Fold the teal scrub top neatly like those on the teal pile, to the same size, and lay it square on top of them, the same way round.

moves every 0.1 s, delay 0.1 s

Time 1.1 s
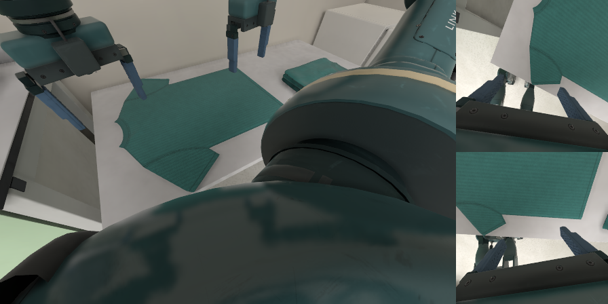C553 R514547360500600499569500573110e582505332 L444548312499600500569500573110e408503246 E453554

hold
E509498
E532494
E564488
E597482
E622478
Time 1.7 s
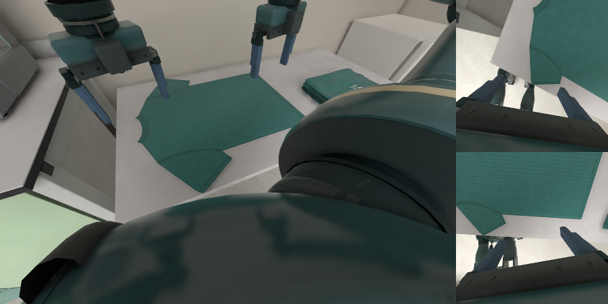C551 R535548355500600499580500560110e597505316 L458548320499600500580500560110e412504261 E463552

E636475
E636475
E622477
E595482
E560489
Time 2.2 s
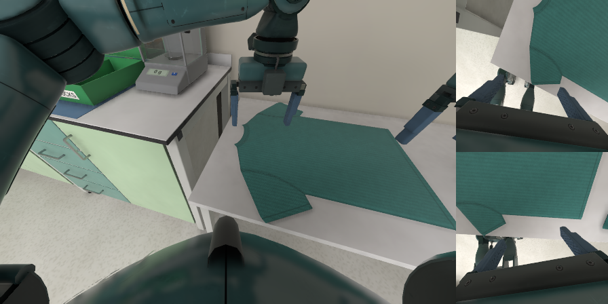C543 R609551296500600499599500490110e629508225 L529551322500600501600500490110e455506310 E505544

hold
hold
hold
hold
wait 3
B500498499
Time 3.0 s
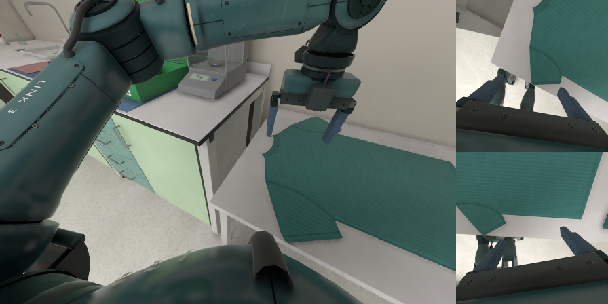C542 R616551284499600499598500480110e628508211 L539551319500600501598500480110e464507314 E511543

B499494496
B498489492
B498484488
B497479485
B496475482
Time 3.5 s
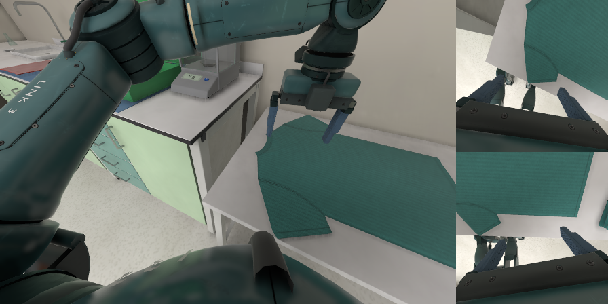C542 R616551284500600499598500480110e627508212 L539551319500600501598500480110e462507314 E511543

B496472479
B496469477
B495466476
B494465475
B494464474
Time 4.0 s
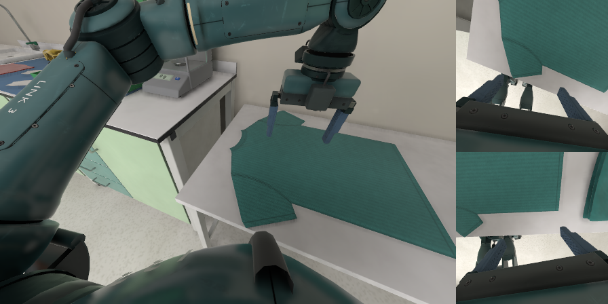C542 R616551284499600499598500480110e628508211 L539551319500600501598500480110e464507314 E511543

B495464474
B495465474
B495466475
B495468477
B495471479
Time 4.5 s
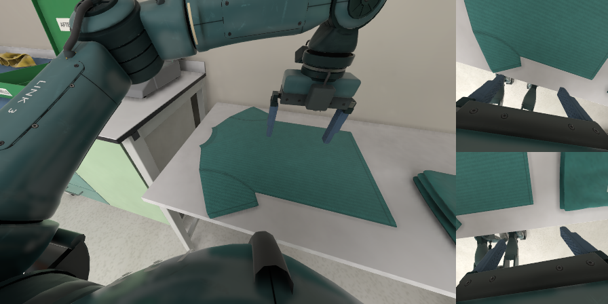C542 R616551284499600499598500480110e626508213 L539551319500600501598500480110e461507315 E511543

B496474481
B497478484
B498482487
B498487490
B499492493
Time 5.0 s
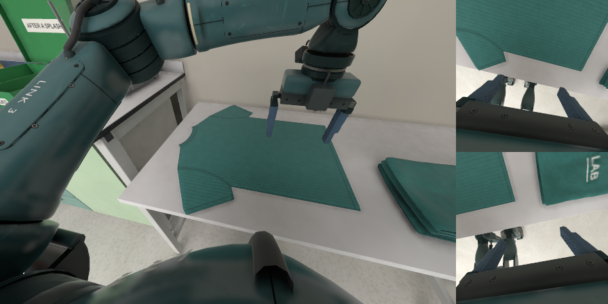C542 R616551284499600499598500480110e627508212 L539551319500600501598500480110e463507314 E511543

hold
hold
hold
hold
hold
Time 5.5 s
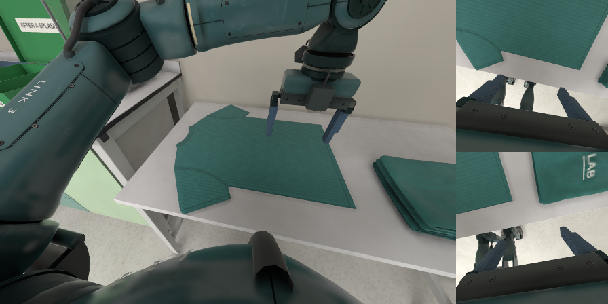C542 R616551284499600499598500480110e628508211 L539551319500600501598500480110e464507314 E511543

E494500
E472498
E439496
E406494
E383493
E376492
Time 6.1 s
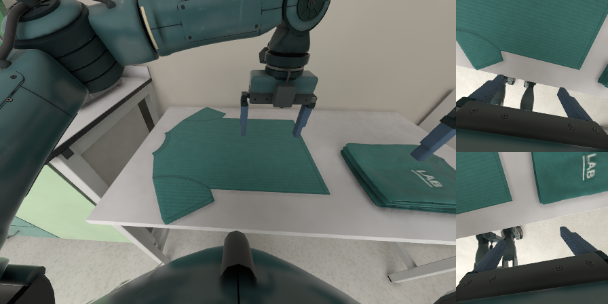C541 R602551307500600499600500501110e628509238 L519552325500600501600500501110e447507305 E499542

E386493
E412494
E447497
hold
hold
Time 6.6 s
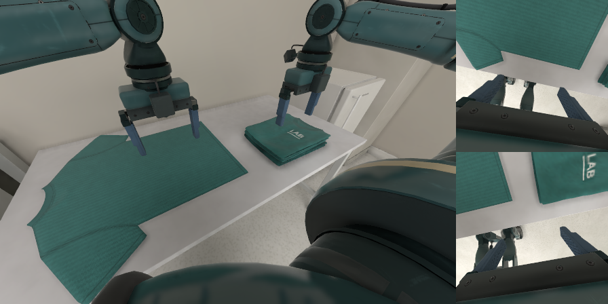C539 R545552349500600499585500553110e604509305 L466552320499600500584500554110e415508265 E467540

hold
hold
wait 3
R501501500
R503502501500501501500
R505504502500503501500
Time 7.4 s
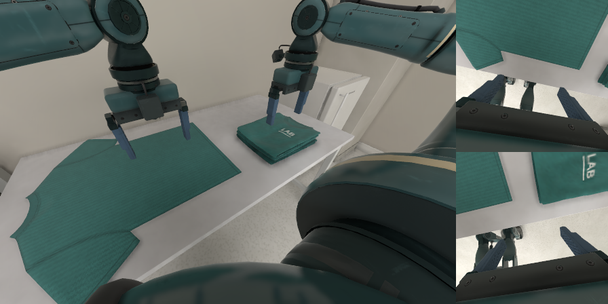C539 R541552350500600499583500556110e602510308 L463552319499600500583500556110e413508262 E466540

R507507502499504502500e505506497
R508510502499505502500e507509496
R508513503499506503500e507514498
R508516503498506503500e507517499
R507518503497506503500e507520500
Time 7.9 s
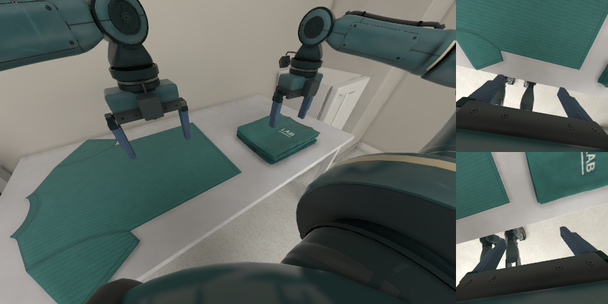C539 R545558352495600497588505548110e606517307 L463552319499600500583500556110e413508262 E466540

R504521503497506504500e506523501
R501523502497506504500e505525502
R496525502497505504500e502527505
R491526501497503503500e499526508
R487526501497502503500e497526511
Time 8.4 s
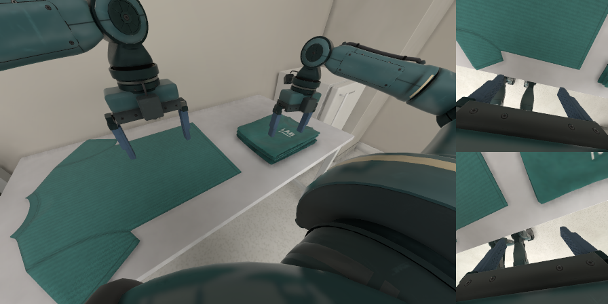C539 R545570353487599492591514538110e607531309 L463552319499600500583500556110e413508262 E466540

R482524500497500502500e492525513
R477522500498499501500e490523516
R474521499499498501500e487520517
R472518499499497500500e484514518 Le500500499
R471514499500496499500e482510519
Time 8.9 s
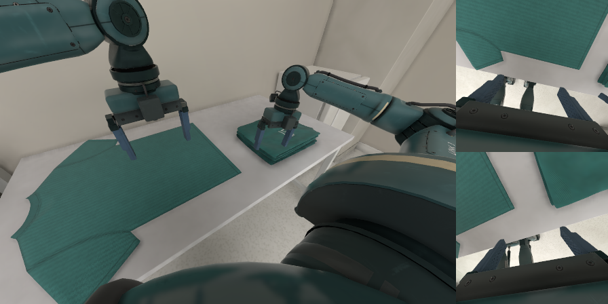C539 R535582353485598488590519538110e603542315 L463553319499600500583500556110e413508262 E466540

R470511500502495498500e478506521
R472510499503495497500e480503518
R475507499503495496500e480500517
R478504500504495496500e482495515
R481502501504495496500e483495513
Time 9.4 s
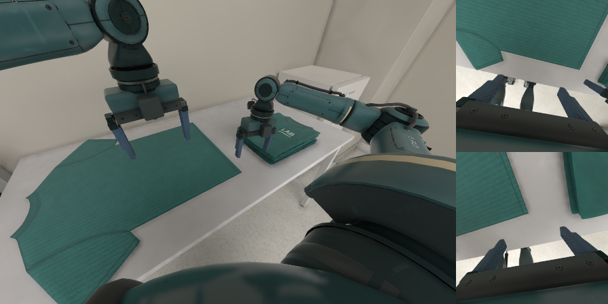C539 R519588353492599491587512548110e590544327 L463552319499600500583500556110e414507262 E466540

R484501501504496496500e485496511
R487501501504497497500e487493509
R490500501504497497500e490491507
R492499501503498498500
R495499501502499498500
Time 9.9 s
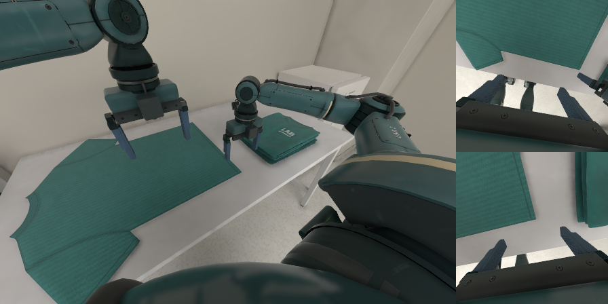C539 R512588353498600498584503554110e584541331 L463552319499600500583500556110e414507262 E466540

R498500501
R499500500
hold
hold
hold
R500502500501500500460 L493503492500500500460
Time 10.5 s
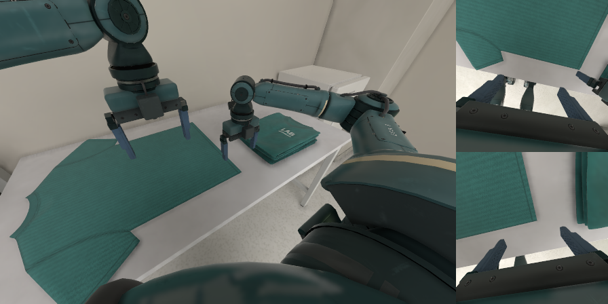C539 R510588353500600500584500555110e582540333 L463552319499600500583500556110e414507262 E466540

R500504500501500500460 L486507484500500500460
R499505500500500500460 L482509480500500500460
R499505501500500500460 L482510479500500500460
R499506501500500500460 L481512477500500500460
R499507500500500500460 L479513475500500500460
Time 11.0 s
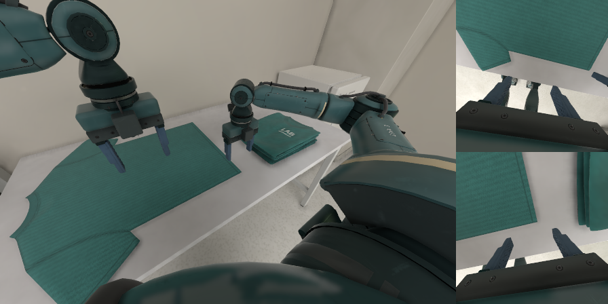C539 R510590354500600500584500555076e582541333 L455557310500600501583500556075e404509256 E466540

R498507500500500500466 L478515474500500500467
R498507500 L478516474e475506475
R498508500 L477518473
R499509500 L477518472
R499509501 L478520473
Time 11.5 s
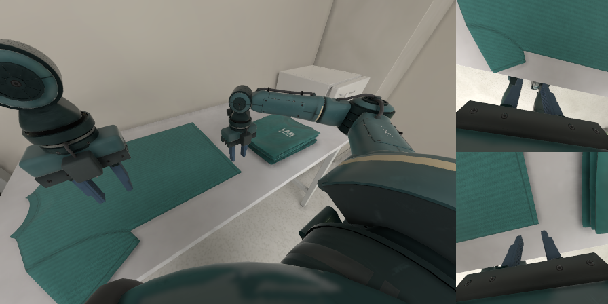C539 R509595354500600500584500555037e581542333 L442566295500600501583500556038e389513243 E466540

R498509501 L479521474
R498509500 L480522475
R498509500 L481523476
R498509501 L483524478e488510475
R499509501 L485524480
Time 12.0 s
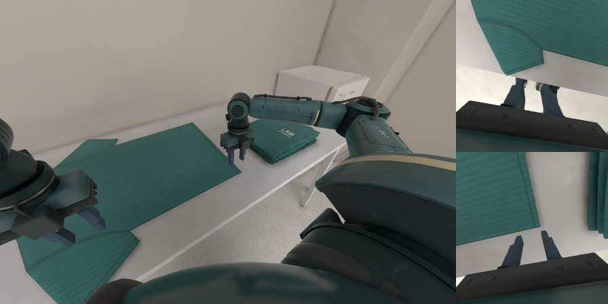C539 R508600354500600500584500555037e580544333 L431578281500600500583500556038e378521228 E466540

R499509501 L486524481
R498509500 L488525482
R498509500500499500500 L489524485
R498509500 L491524487
R498508500 L493524488500501500500
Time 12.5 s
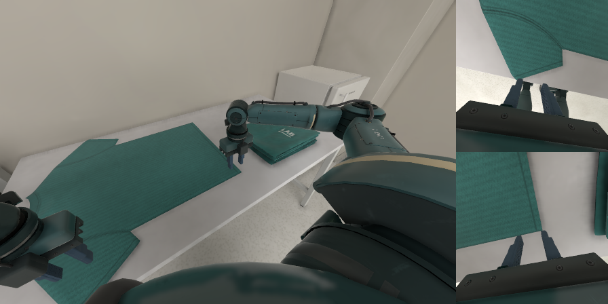C539 R507606354500600500583500555037e579546334 L423593271500600500583500556038e373530214 E466540

R499507501 L494523490
R499507501 L496522492
R499507500e499497501 L497520493
R499506500e499497501 L497519494
R499505501e500502500 L498518495
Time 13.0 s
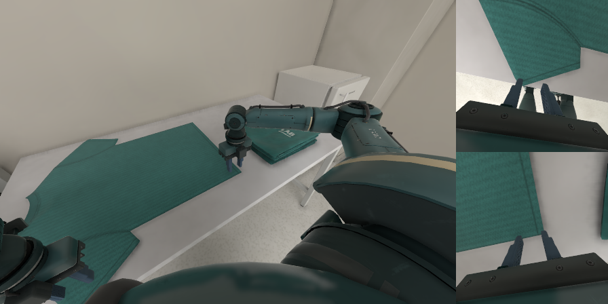C539 R506609354500600500583500555037e578546334 L421604266500600500584500555038e372535210 E466540

R499505500 L500516497
R499504500 L500513498
L499507499
R500501500 L500503499
hold
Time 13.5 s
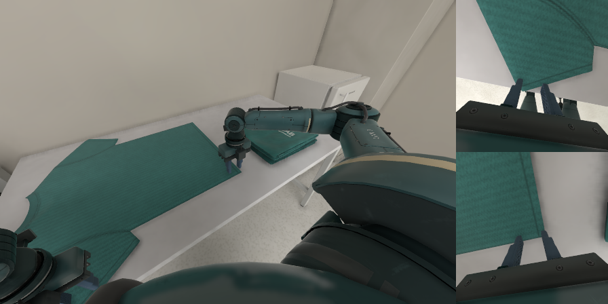C539 R506611354500600500583500555037e578547334 L421611265500600500584500555038e372539209 E466540

hold
E502500
E519503
E548508
E580513
E602517
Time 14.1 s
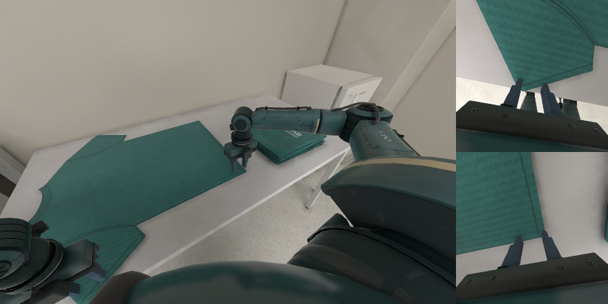C540 R515611354500600500587500549037e585546328 L424611271500600500587500549038e371538219 E470541

E605517
E588514
E556509
hold
hold
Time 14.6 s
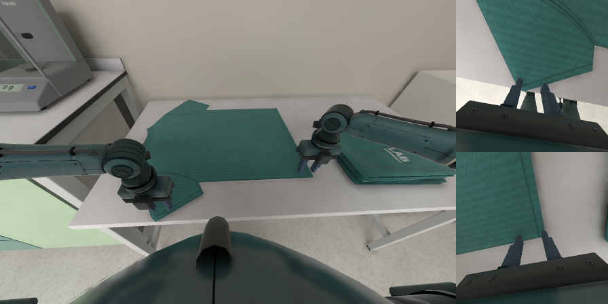C545 R572609332500600500600500502037e622545277 L453609302500600500600500502038e382537282 E498545

hold
hold
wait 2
R500502500 L500501500
R499503500 L499503500e501497500
R499505500 L499505500
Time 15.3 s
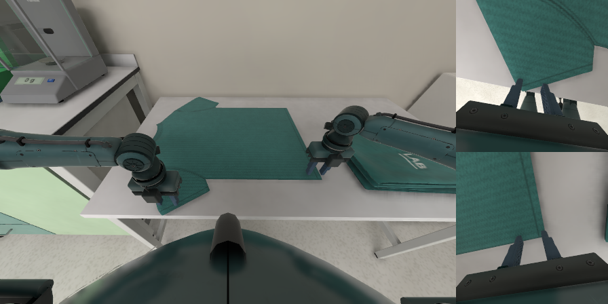C545 R576609330500600500600500499037e624545273 L455609304500600500600500498038e383537286 E500546

R499506500 L499505500
R499506499 L498506499
R499505499 L498506499
R499506499 L498506499
R499506500 L499505500
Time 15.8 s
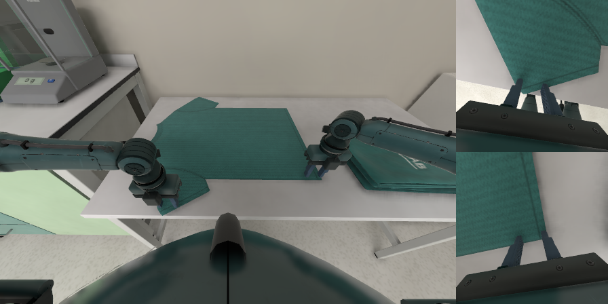C545 R575612330500600500600500498037e624546273 L454612304500600500600500498038e383537286 E500546

R499505500 L499505500
R499504500 L499504500
L499502500
hold
hold
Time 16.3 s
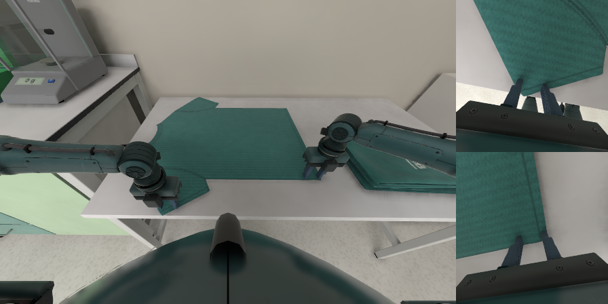C545 R575614330500600500600500498037e623547273 L454614304501600500600499498038e383538286 E500546

hold
hold
hold
R499502500500500500495 L499502500500500501495
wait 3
R500502499500500501496 L499502500499500500495
hold
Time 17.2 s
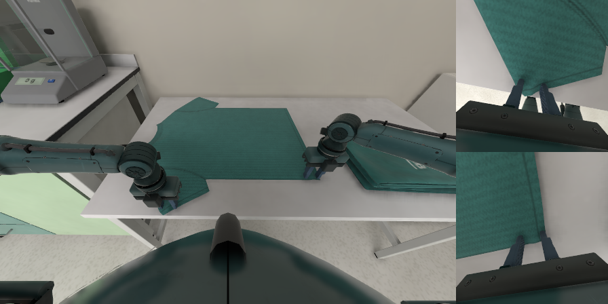C545 R575614330500600501600500498033e623547273 L454614304500600501600500498033e383538286 E500546

hold
hold
R501502500499500500495 L500502499500500501496
hold
hold
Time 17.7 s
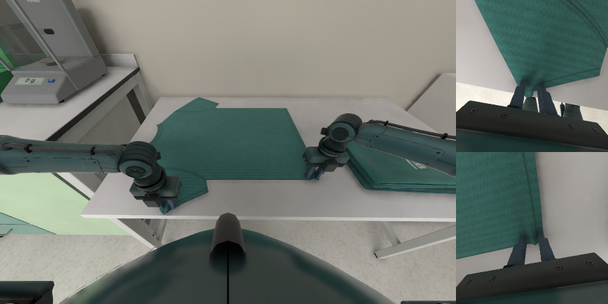C545 R575614330500600501600500498024e623547273 L454614304500600500600500498024e383538286 E500546

hold
R500502499500500500495 L499502500500500500495
hold
hold
hold
R500502500499500500495 L500502500499499501495
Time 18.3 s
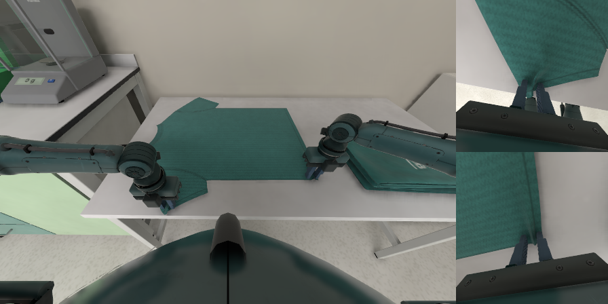C545 R575614330500600501600500498019e623547273 L454614304500600500600500498019e383538286 E500546

hold
R500502500500500500500 L499502500500500500500
hold
hold
R501502500500500500496 L500502500500500501496
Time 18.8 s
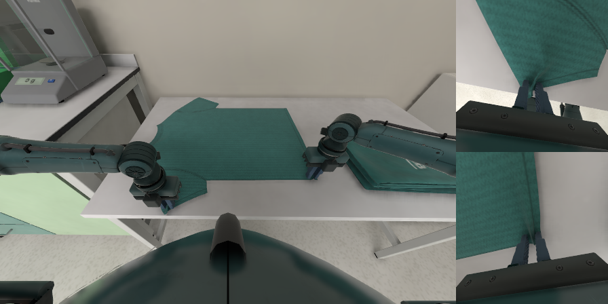C545 R575614330500600501600500498014e623547273 L454614304500600500600500498014e383538286 E500546

hold
hold
R500502499499500500497 L499502500499500500497
R500502499499500500497 L499502499499500500497
L499502500500500500500
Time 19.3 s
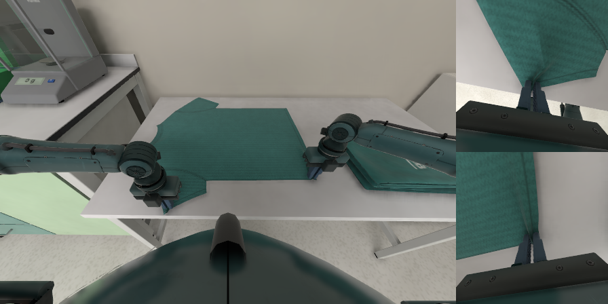C545 R575614330500600501600500498006e623547273 L454614304500600500600500498006e383538286 E500546

hold
hold
R500502500500500500495 L499502500500500501495
hold
hold
hold
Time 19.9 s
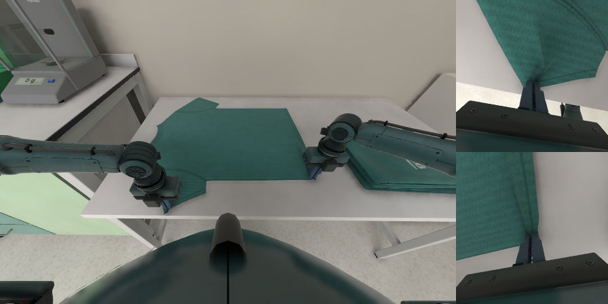C545 R575614330500600501600500498004e623547273 L454614304500600500600500498003e383538286 E500546

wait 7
R500500499 L500498499
R500497499 L500494499
R500494500 L500491500
R500492500 L500489500
R501491500 L499487500
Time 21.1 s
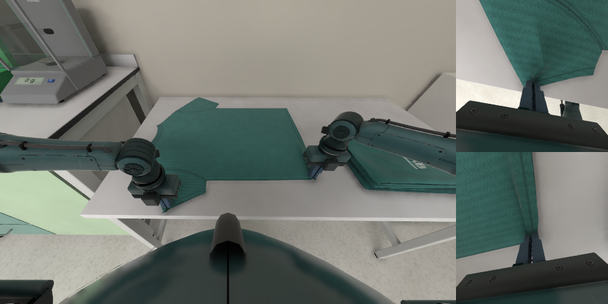C545 R575612329500600501600500498004e623546273 L454611304500600500600500498003e383537285 E500546

R501491500 L499486500
R500490500 L500485500
R500490500 L500486500
R500491500 L500487500
R500492500 L500488499
